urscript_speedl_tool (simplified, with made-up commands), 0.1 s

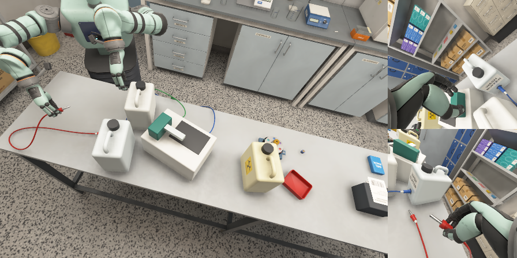R -478 677 472, 20 98 6, 40 -2 -91, 9, tips 12 29 104, 20 51 106, 5 52 105. L -197 541 515, 20 98 2, -13 0 99, 28, tips 13 -19 104, 20 -59 106, 5 -60 105. Base. Camera 853, 9 85 52, 99 -11 0

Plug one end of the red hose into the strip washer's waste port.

right: speedl(in_tool([-0.054, -0.075, -0.089, 0.10, 0.02, -0.41]), a=5)
right: rq_move(255)
right: set_thumb([0.000, 0.000, 0.000])
right: set_index([0.000, 0.000, 0.000])
right: set_middle([0.000, 0.000, 0.000])
left: speedl(in_tool([0.000, 0.000, 0.000, 0.00, 0.00, 0.00]), a=5)
left: rq_move(166)
left: set_thumb([0.000, 0.000, 0.000])
left: set_index([0.000, 0.000, 0.000])
left: set_middle([0.000, 0.000, 0.000])
set_base([0.000, 0.000, 0.00])
